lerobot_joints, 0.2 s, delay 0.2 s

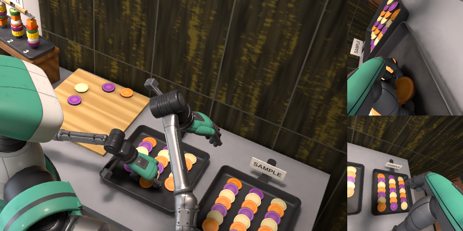R joints 102 52 -61 117 -103 103 -120, 436 -156 396, 0 0 -100, 100 0 0, 96, tips 15 -12 123, 21 106 124, 4 106 125, -13 107 122, -28 104 102. L joints 21 28 -43 114 23 -67 -7, 439 38 10, 21 14 -97, -59 80 -1, 33, tips 15 -14 112, 15 -79 112, 6 -45 63, -10 -43 56, -22 -41 51. Torso joints 320. Base. Camera -120 -788 1278, 44 58 -68, 85 -52 10
{"right_j1.pos": 101.8, "right_j2.pos": 51.7, "right_j3.pos": -61.3, "right_j4.pos": 117.4, "right_j5.pos": -102.8, "right_j6.pos": 102.8, "right_j7.pos": -120.0, "right_grip.pos": 100, "right_thumb_x.pos": 14.9, "right_thumb_y.pos": -12.0, "right_thumb_z.pos": 123.1, "right_index_x.pos": 21.1, "right_index_y.pos": 105.6, "right_index_z.pos": 124.2, "right_middle_x.pos": 3.9, "right_middle_y.pos": 106.3, "right_middle_z.pos": 125.3, "right_ring_x.pos": -12.6, "right_ring_y.pos": 106.7, "right_ring_z.pos": 121.6, "right_little_x.pos": -28.1, "right_little_y.pos": 104.4, "right_little_z.pos": 102.2, "left_j1.pos": 21.1, "left_j2.pos": 28.2, "left_j3.pos": -43.0, "left_j4.pos": 114.3, "left_j5.pos": 23.4, "left_j6.pos": -66.9, "left_j7.pos": -7.2, "left_grip.pos": 34, "left_thumb_x.pos": 15.0, "left_thumb_y.pos": -14.3, "left_thumb_z.pos": 111.8, "left_index_x.pos": 15.4, "left_index_y.pos": -78.8, "left_index_z.pos": 112.2, "left_middle_x.pos": 6.3, "left_middle_y.pos": -45.4, "left_middle_z.pos": 62.8, "left_ring_x.pos": -10.3, "left_ring_y.pos": -42.8, "left_ring_z.pos": 55.9, "left_little_x.pos": -21.7, "left_little_y.pos": -41.3, "left_little_z.pos": 50.9, "t1.pos": 319.9, "forward.pos": 0.0, "left.pos": 0.0, "turn_left.pos": 0.0}

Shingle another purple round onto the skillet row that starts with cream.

{"right_j1.pos": 101.8, "right_j2.pos": 51.7, "right_j3.pos": -61.3, "right_j4.pos": 117.4, "right_j5.pos": -102.8, "right_j6.pos": 102.8, "right_j7.pos": -120.1, "right_grip.pos": 100, "right_thumb_x.pos": 14.9, "right_thumb_y.pos": -12.0, "right_thumb_z.pos": 123.1, "right_index_x.pos": 21.1, "right_index_y.pos": 105.6, "right_index_z.pos": 124.3, "right_middle_x.pos": 3.9, "right_middle_y.pos": 106.3, "right_middle_z.pos": 125.3, "right_ring_x.pos": -12.6, "right_ring_y.pos": 106.7, "right_ring_z.pos": 121.6, "right_little_x.pos": -28.2, "right_little_y.pos": 104.3, "right_little_z.pos": 102.2, "left_j1.pos": 21.5, "left_j2.pos": 28.1, "left_j3.pos": -42.8, "left_j4.pos": 115.1, "left_j5.pos": 23.6, "left_j6.pos": -68.0, "left_j7.pos": -6.9, "left_grip.pos": 39, "left_thumb_x.pos": 15.0, "left_thumb_y.pos": -11.0, "left_thumb_z.pos": 118.5, "left_index_x.pos": 15.4, "left_index_y.pos": -82.1, "left_index_z.pos": 118.8, "left_middle_x.pos": 6.3, "left_middle_y.pos": -44.9, "left_middle_z.pos": 64.2, "left_ring_x.pos": -10.0, "left_ring_y.pos": -42.3, "left_ring_z.pos": 55.9, "left_little_x.pos": -21.3, "left_little_y.pos": -41.3, "left_little_z.pos": 50.9, "t1.pos": 319.9, "forward.pos": 0.0, "left.pos": 0.0, "turn_left.pos": 0.0}
